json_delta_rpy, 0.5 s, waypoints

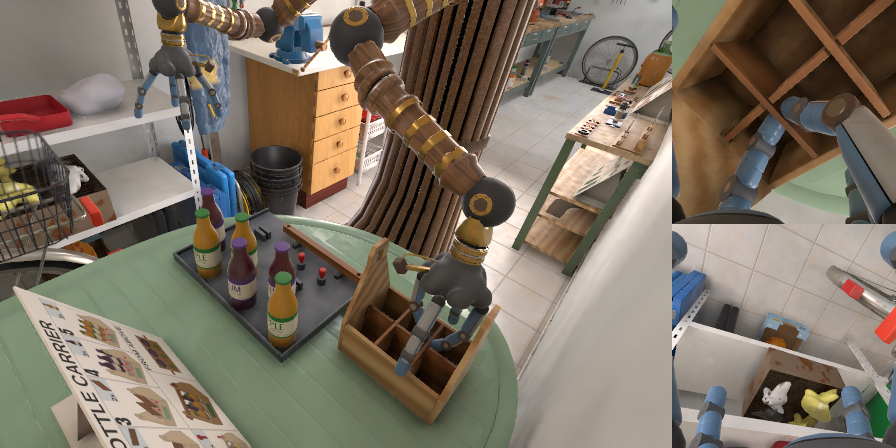R 695 -332 942, 8 5 -100, 98 -21 7, 195, tips 0 -110 179, 109 0 179, 0 109 179, -109 0 179. L 578 576 802, 28 12 -95, 18 -98 -7, 0, tips 0 10 178, 116 0 177, 0 -10 178, -116 0 177. Base. Camera 1031 762 1384, -54 -59 -60, -78 62 10

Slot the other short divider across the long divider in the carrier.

{"right": {"position": {"x": 0.0, "y": -0.1, "z": 0.0}, "rotation": {"roll": 0.0, "pitch": -0.1, "yaw": 0.0}}, "left": {"position": {"x": -0.1, "y": 0.1, "z": 0.4}, "grip": 0.05, "thumb": {"thumb_x": 0.0, "thumb_y": 6.6, "thumb_z": -0.2}, "index": {"index_x": 6.3, "index_y": 0.0, "index_z": -3.4}, "middle": {"middle_x": 0.0, "middle_y": -6.4, "middle_z": -0.4}, "ring": {"ring_x": -6.0, "ring_y": 0.0, "ring_z": -3.0}}, "base": {"forward": 0.0, "left": -0.1, "turn_left": 0.0}}
